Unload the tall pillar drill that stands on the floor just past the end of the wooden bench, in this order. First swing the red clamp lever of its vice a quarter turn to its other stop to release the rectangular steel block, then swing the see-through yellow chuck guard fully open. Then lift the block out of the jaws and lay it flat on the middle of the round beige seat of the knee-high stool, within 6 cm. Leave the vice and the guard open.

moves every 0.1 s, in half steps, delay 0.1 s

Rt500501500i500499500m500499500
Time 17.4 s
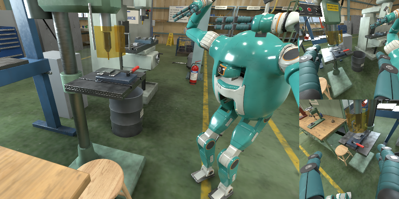C526 R550495525421549462464513592126t500425646i512574647m488574647e583520598 L577504420434507574575505566126t500575645i512426647m488426647e630565344

R488512500504496499500t500509500i500491500m500491500
R468532500510488497500t500512500i500488500m500488500
R448552499515482496500t500511500i500489500m500489500
R436564499519476495500t500508499i500490499m500490499
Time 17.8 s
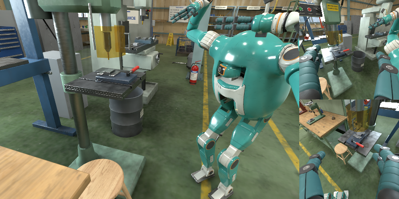C526 R545500525424552460458508591112t500435646i512564647m488563647e585523599 L577504420434507574575505566126t500575645i512426647m488426647e630565344

R425572500523472493500t500507500i500489500m500489500
R421578499525472493500t500506500i500489500m500489500e508524501
R419580499525472493500t500506500i500488500m500488500e498510500
R419580499525472493500t500507500i500489500m500489500e488498498
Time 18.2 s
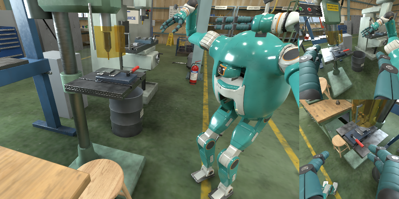C526 R529517524436563456441496581091t500443646i512551647m488551647e589530599 L577504420434507574575505566126t500575645i512426647m488426647e630565344

R419580499525472493500t500508500i500489500m500489500
R417580499525472493500t500508500i500488500m500488500
R417580499525472495500t500509500i500488500m500488500
R417580499525472495500t500509500i500495500m500495500
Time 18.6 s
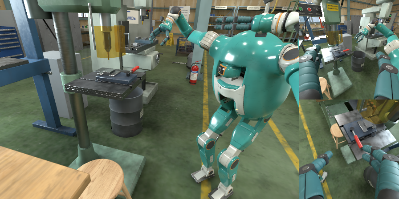C526 R511535524449574457424486564069t500452646i512538647m488538647e585527599 L577504420434507574575505566126t500575645i512426647m488426647e630565344

R420576497525472493500t500509500i500495500m500495500e438464481
R424572498523474493500t500511500e433468477
R436562499521478497500t500503499i500495499m500495499
R450548499516484498500t500515497i500487497m500487497
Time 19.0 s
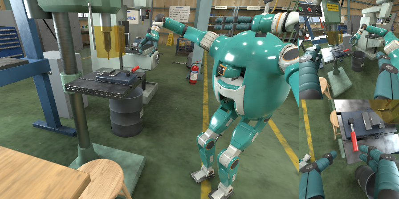C526 R494551524462584461412480544051t500464646i512532647m488532647e572520595 L577504420434507574575505566126t500575645i512426647m488426647e630565344

R468530498510490497500t500503500i500498500m500498500
R488512498t500512498i500494499m500494499
R498502500t500497501i500507501m500507501
R500498502500500502500
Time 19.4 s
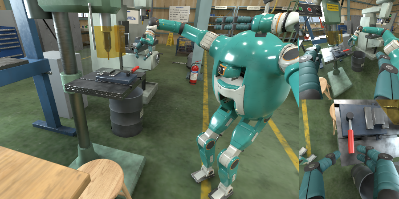C526 R489557523465587465409479537035t500473644i512525646m488525646e565516591 L577504420434507574575505566126t500575645i512426647m488426647e630565344

Ri500506501m500506501
Rt500500501i500500501m500500501
R495512495t500503500i500497500m500497500
R485530488t500510498i500492499m500492499
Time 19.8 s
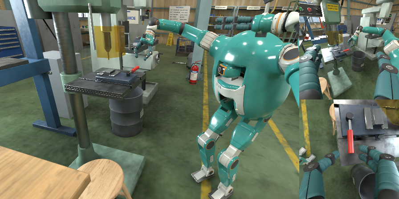C526 R489557523465586464410478537044t500469646i512530647m488530647e566516592 L577504420434507574575505566126t500575645i512426647m488426647e630565344

R478542485t500504499i500496499m500496499
R476546485t500500501i500499500m500499500
R478542485t500500501i500500501m500500501
R484534488t500504500i500497500m500497500
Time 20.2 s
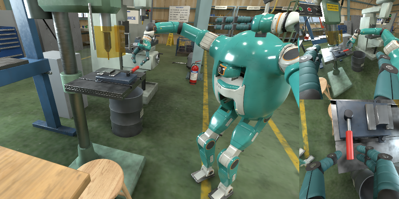C526 R484566520465587465409478536035t500473645i512525646m488525646e562514589 L577504420434507574575505566126t500575645i512426647m488426647e630565344

R487530488t500502500i500498500m500498500
R489526490500502500500i500499500m500499500
R493518493t500504500i500492500m500492500
Ri500491500m500491500
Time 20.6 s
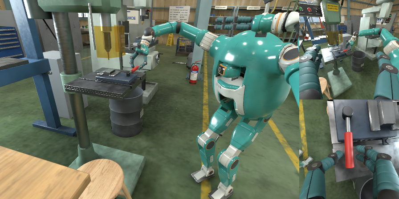C526 R481573518465587465410478537031t500476645i512524646m488524646e558513587 L577504420434507574575505566126t500575645i512426647m488426647e630565344

R500502500t500505500i500495500m500495500
Rt500504500i500495500m500495500
Rt500504500m500501500
Rt500505498i500496498m500495498
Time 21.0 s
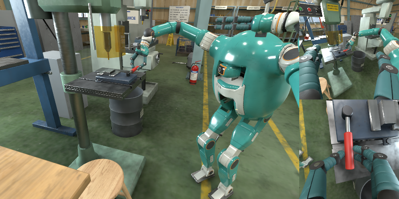C526 R481573518464587465410478537019t500481645i512516647m488518647e557513586 L577504420434507574575505566126t500575645i512426647m488426647e630565344

Rt500515494i500489496m500487495
Rt500523488i500483492m500479491
R506500497498506498500t500518492i500487495m500483494
R517498492495518495500t500514494i500491497m500486495
R528500486491530493500i500490496m500485494
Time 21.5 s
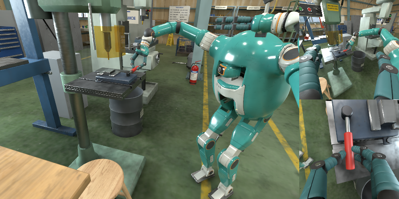C526 R481573517464587465411479541014t500485644i512513646m488517647e557513586 L576504420434507574575505566126t500575645i512426647m488426647e630565344

R535500479489538490500t500514494i500488495m500482493
R538500473487544488500t500515493i500487495m500481492
R536502471487546488500
R533502468487544488500
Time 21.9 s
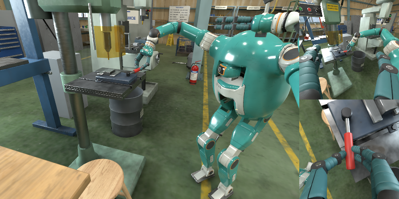C526 R488573513460586469426489566013t500485644i512513646m488517647e559513587 L577504420434507574575505566126t500575645i512426647m488426647e630565344

R531502466485546488500t500514494i500488496m500482493
R527502463485546490500i500489496
R525504461485546490500
R522504459483546490500t500513494i500490496
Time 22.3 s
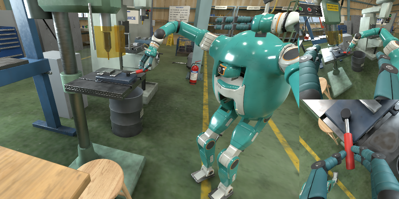C526 R494572506456586475452502588012t500486644i512512646m488517646e556512585 L577504420434507574575505566126t500575645i512426647m488426647e630565344

R518504456483546490500t500512495i500491496m500483494
R514506456485544492500
R510506455485544492500i500492497m500484494
R506506454483546492500e460480456
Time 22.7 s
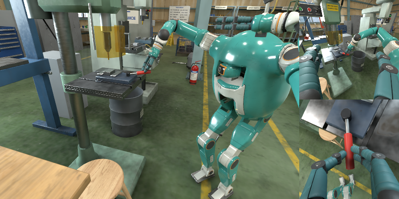C526 R497572497454586480485515598012t500485644i512511645m488516646e549510579 L577504420434507574575505566126t500575645i512426647m488426647e630565344

R502506454483546494500t500511495
R498506455485544494500i500493498
R494506459485540494500
R493506465486532496500
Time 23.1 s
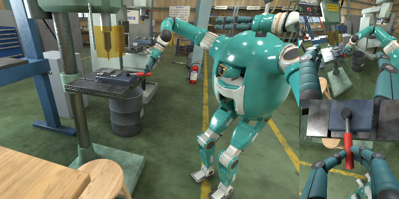C526 R497572489452587485518526595011t500485644i512511645m488516646e540506569 L577504420434507574575505566126t500575645i512426647m488426647e630565344

R492506473490526499500
R494506483494516499500
hold
R497508494
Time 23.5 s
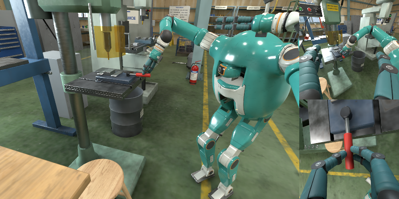C526 R496572485451586488533531589010t500486644i512511645m488516646e536504563 L577504420434507574575505566126t500575645i512426647m488426647e630565344

R497508494498500498500
hold
Rt500510496i500494498m500486495
R499506496t500505498i500497499m500493498
R498504500t500499500i500501500m500500501
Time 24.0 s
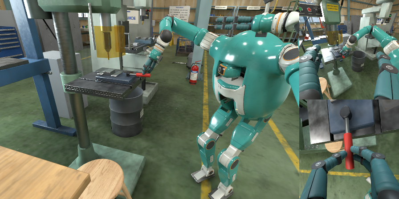C526 R496572485452587488533531589010t500486644i512511645m488516646e536504563 L577504421434507574575505566126t500575645i512426647m488426647e630565344

R500496500t500498500i500502500m500501500
R502482500t500497500i500503500m500503500
R501460506500496502500t500496500i500505500m500503499
R502440518503490506500t500491501i500512501m500509500
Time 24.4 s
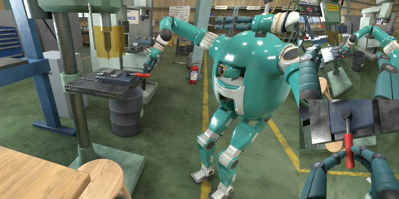C526 R496569485452587487533531589015t500484644i512513645m488518646e536504563 L577504420434507574575505566126t500575645i512426647m488426647e630565344

R492442543508480513500t500487501i500516501m500511500
R476454573513468522500t500489501
R467464594515460526500t500492501i500508501m500506500
R466468598517458526500
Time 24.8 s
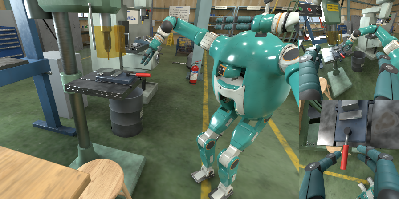C526 R493557497444581484511527596040t500471645i512528646m488528646e545506575 L577504420434507574575505566126t500575645i512426647m488426647e630565344

R465468596516456528500i500502500e593550573
R463466596516456528500e592556563
R455464595515456526500i500501500
R443464593515456524500
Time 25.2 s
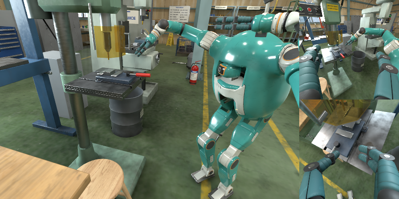C526 R484550519435570473475514596044t500469645i512530646m488530646e566517592 L577504420434507574575505566126t500575645i512426647m488426647e630565344

R426464585511458524500
R407464574507462519500e486506496
R397464561504466513500e450490479
R393468544501472508500e434472467
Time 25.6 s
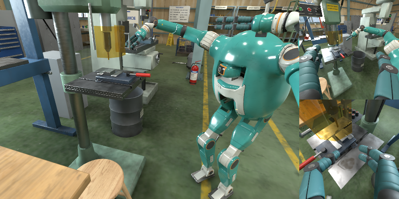C526 R467541536435563457447502585045t500469645i512530647m488530646e571521594 L577504420434507574575505566126t500575645i512426647m488426647e630565344

R396472534499476506500
R406474524499482506500
R415480515499484504500
R423484502500488502500
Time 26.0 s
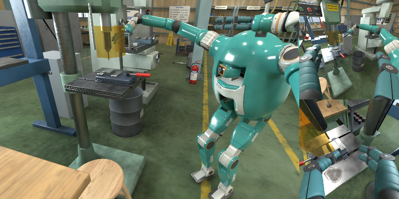C526 R445536543441560446433501574045t500469645i512530647m488530646e555512584 L577504420434507574575505566126t500575645i512426647m488426647e630565344

R431488472499494504500
R454496451500500502500
R497498459500508500500
R538498473500514500500
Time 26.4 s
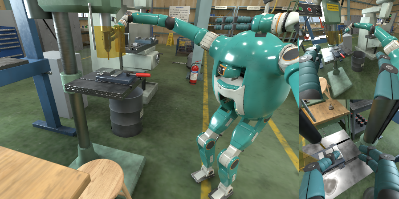C526 R433534536443559444430500571045t500469645i512530647m488530646e541506570 L576504420434507574575505566126t500575645i512426647m488426647e630565344

R562500474500516502500
R571500465500518500500
R579500452500522500500
R583500441500526500500
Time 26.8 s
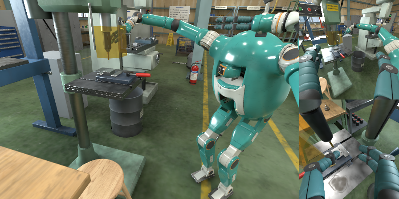C526 R447534530436559451440500580044t500470645i512530647m488530646e552510582 L577504420434507574575505566126t500575645i512426647m488426647e630565344

R580498430500526500500t500498500
R571500423502526500500
R560502415500526500500
R551500410500528500500
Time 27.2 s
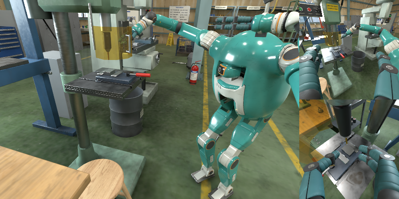C526 R464533514427559465457499590045t500469645i512530647m488530646e558514587 L577504420434507574575505566126t500575645i512426647m488426647e630565344

R539500404500528498500t500499501
R528500399500528498500
R514502397500528500500
R504502396500528500500
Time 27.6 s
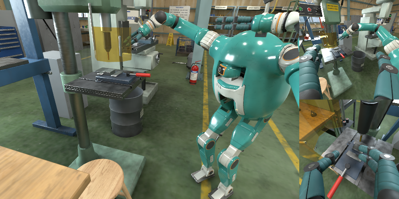C526 R472533493421559481476500597046t500468646i512530647m488530646e547504576 L577504420434507574575505566126t500575645i512426647m488426647e630565344

R490500396500528500500e437442370
R479500400500528500500
R470500407500526502500
R466500421500522502500t500500499
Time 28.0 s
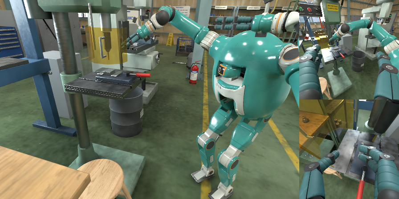C526 R469533471419559497497500600046t500468646i512530647m488530646e534493548 L577504420434507574575505566126t500575645i512426647m488426647e630565344

R469500443500518500500
R475500462500512500500
R477500473500510500500
R479500475500508500500
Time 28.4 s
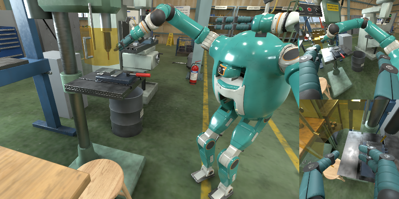C526 R463533460420559508509500600045t500468645i512530647m488530646e529491528 L577504420434507574575505566126t500575645i512426647m488426647e630565344

R479500477500508502500
R482500481500506502500
R491500491500504500500
Rt500498501
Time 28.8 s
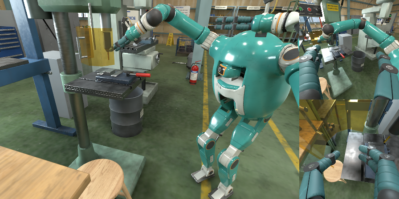C526 R459533455420559512515500599043t500470645i512530647m488530646e528492519 L577504420434507574575505566126t500575645i512426647m488426647e630565344

R494500497
Rt500497501
R497504506494506501500t500490501i500506500m500506500
R506512531476522501500t500479500i500514500m500514500
R516522559456540500500t500468498i500522500m500522500e501504553
R525528580437554502500t500477499i500521500m500521500e504508573
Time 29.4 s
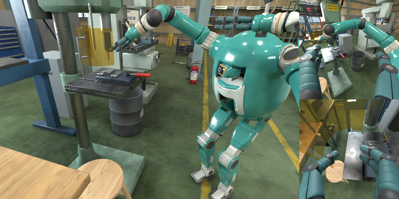C526 R460534458421559512521508597056t500462646i512535647m488535646e527493522 L577504420434507574575505566126t500575645i512426647m488426647e630565344

R526530588429562502500t500490500e505516581
R523534584425568502500e506522575
R516530573425570504500t500502501m500502500
R511528566427572504500
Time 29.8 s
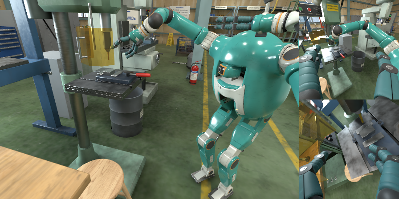C526 R465541476426566514558552563097t500441645i512555647m488555647e528496538 L577504420434507574575505566126t500575645i512426647m488426647e630565344

R504524559428574506500t500501500
R497524552428578506500
R492522543430578507500e506514527
R485518534432578507500e505508519
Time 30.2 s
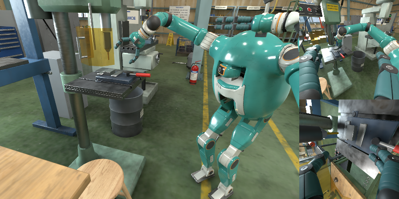C526 R466547489432572516571570488096t500443646i512556647m488556647e530501550 L577504420434507574575505566126t500575645i512426647m488426647e630565344

R482516528432580509500
R477516521434580509500
R474516517436582507500
R471512508440580508500
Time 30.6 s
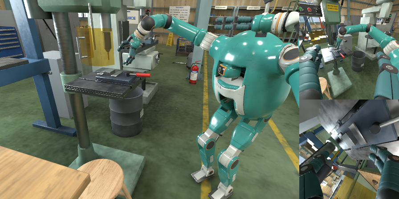C526 R462551496438577517538548421096t500443646i512556647m488556647e530504553 L577504420434507574575505566126t500575645i512426647m488426647e630565344

R469508504444578509500e490504483
R473506502450570509500
R480504501461552507500
R490504501479528503500
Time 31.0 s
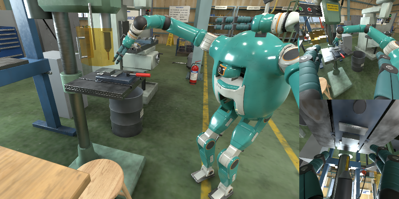C526 R456553497444581517483509402096t500443646i512556647m488556647e528506550 L577504420434507574575505566126t500575645i512426647m488426647e630565344

hold
R500500500
hold
R496506501t500501500m500499500
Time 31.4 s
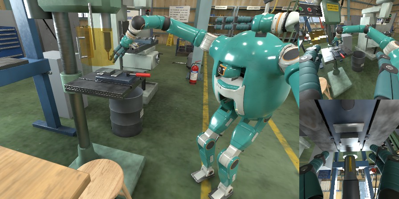C526 R455554497445582517471500404096t500443646i512556647m488556647e528507549 L577504420434507574575505566126t500575645i512426647m488426647e630565344

R485524506t500508501i500494501m500494501
R473544508t500502500i500499500m500499500
R464556509t500510500i500492500m500492500
R462558511500502500500t500500499i500498499m500498499
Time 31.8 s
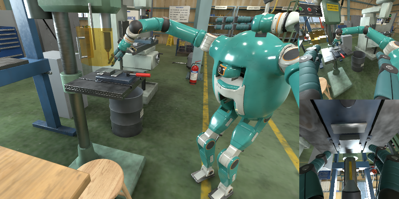C526 R450560499445582517470500404089t500447646i512553647m488553647e527509549 L577504420434507574575505566126t500575645i512426647m488426647e630565344

R466550510t500505500i500495500m500495500
R473542508t500495500i500501500m500501500
R481536507t500498500
R485530506
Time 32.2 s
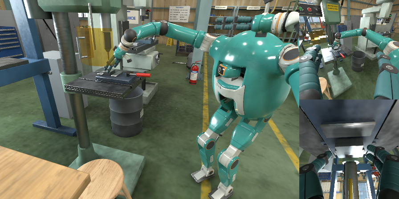C526 R443571501446582518469500405084t500449646i512550647m488549647e524514546 L577504420434507574575505566126t500575645i512426647m488426647e630565344

R487526504e495502493
R490520503e497502492
R494510501
hold
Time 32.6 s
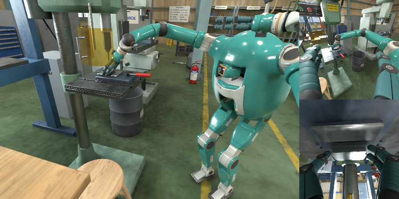C526 R441576502445582517470500405086t500448646i512551647m488550647e523515545 L577504420434507574575505566126t500575645i512426647m488426647e630565344

hold
Rt500502500i500498500m500499500
Rt500511500i500490500m500490500
Rt500512500i500488500m500488500
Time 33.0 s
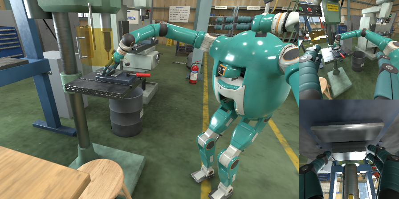C526 R441576502445582517470499405084t500449646i512551646m488550647e523516545 L577504420434507574575505566126t500575645i512426647m488426647e630565344

R500504502t500510500i500488500m500488500
Rt500495500i500487500m500495500
Rt500496500i500499501m500498500
Rt500513498i500491499m500487498
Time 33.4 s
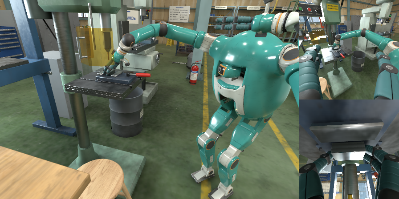C526 R441576501445582517470499405069t500455646i512541646m488541647e523516545 L577504420434507574575505566126t500575645i512426647m488426647e630565344

Rt500529494i500479497m500477495
Rt500535491i500473495m500471493
hold
Rt500537489i500469493m500465491
R506494503
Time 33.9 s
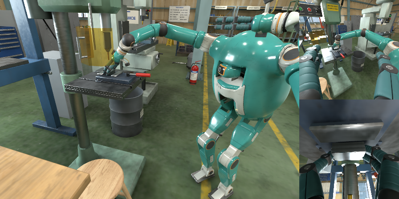C526 R441576501445582517470499405064t500458645i512539646m488539646e523516545 L577504420434507574575505566126t500575645i512426647m488426647e630565344

R510478499t500537489
R519466495
R530458488
R542460486
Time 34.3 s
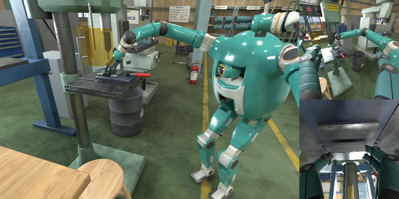C526 R444572501446582517470500405063t500458645i512539646m488538646e524514546 L576504420434507574575505566126t500575645i512426647m488426647e630565344

R545464484e504510519
R545470482500498500500e497540522
R549474468500494500500e494550511 Le496500499
R558472441500486500500e491542495
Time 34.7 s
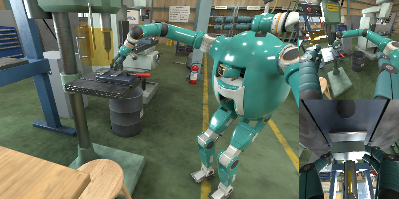C526 R453565497445582517471500404063t500458645i512538646m488538646e525517550 L576504420434508574575505566126t500575645i512426647m488426647e629565344

R558476413500478500500e484526470
R544492397502474500500e480516453
R527504389502472500500e478512438
R511506388500474500500e479510429
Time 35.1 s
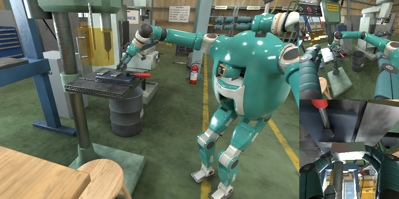C526 R464563477443582508488501401063t500458645i512538646m488538646e522523544 L577504420434507574575505566126t500575645i512426647m488426647e629565344

R499508389498476500500e482512423
R491514388500476500500e485514415
R487516387500478500500e490514412
R487518389498480500500e496514413
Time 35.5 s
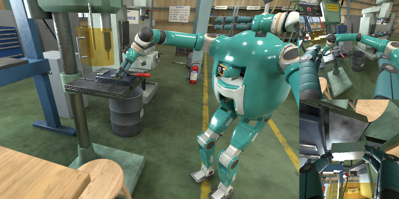C526 R463565452443582497506501400063t500458645i512538646m488538646e518526527 L577504420434507574575505566126t500575645i512426647m488426647e630565344

R491526392498480502500e500516411
R496532395500482502500
R504548398500486500500
R509554402498490502500
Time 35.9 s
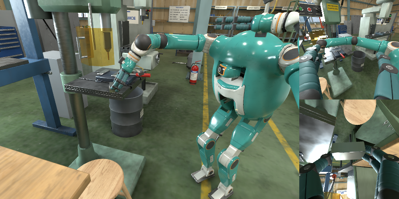C526 R462573429444582490519501402063t500458645i512538646m488538646e518530507 L577504420434507574575505566126t500575645i512426647m488426647e629565344

R514562409500492502500
R518566414500492502500
R520566416498494502500
R518562424498494502500
